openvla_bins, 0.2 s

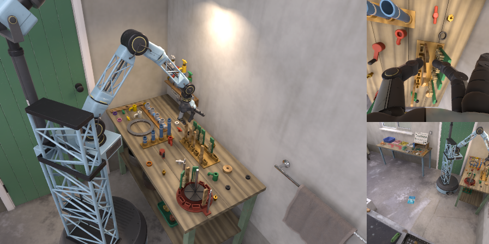R 25 -8 1866, 1 78 63, 79 -39 47, 21, tips 0 -23 175, 30 122 159, 0 21 178, -30 125 157. Base. Camera 1291, 5 -80 -59

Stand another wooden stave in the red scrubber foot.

127 137 135 128 134 132 35 128 128 128 128 128 128 128 128 128 128 128 128 128 128 128
